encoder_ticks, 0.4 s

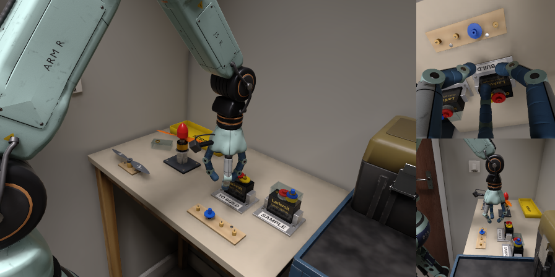R joints 5 20 112 1 40 -49, 436 -36 95, 1 0 -100, 72 69 0, 32, tips 0 -24 147, 21 12 146, -21 12 146. Torso joints 285. Base. Camera -65 -407 510, 68 59 -44, 67 -74 5
2100,2279,3325,2057,2501,1488,32,0,-24,147,21,12,146,-21,12,146,285,0,0,2048

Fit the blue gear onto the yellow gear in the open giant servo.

2117,2275,3454,2070,2379,1296,33,0,-24,146,21,12,146,-20,11,146,285,0,0,2048
